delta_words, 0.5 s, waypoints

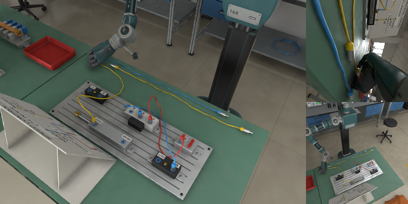R -264 780 932, -69 65 31, -43 -2 -90, 13, tips 16 27 106, 17 67 108, 6 43 74, -10 40 66, -21 39 60. Base. Camera 782, 2 75 66, 100 -3 0

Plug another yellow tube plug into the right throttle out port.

R right 1 down 2 away 1 tipaway 0 close 9t501505501i501492500m500500500r500500500l500501499 B500500500
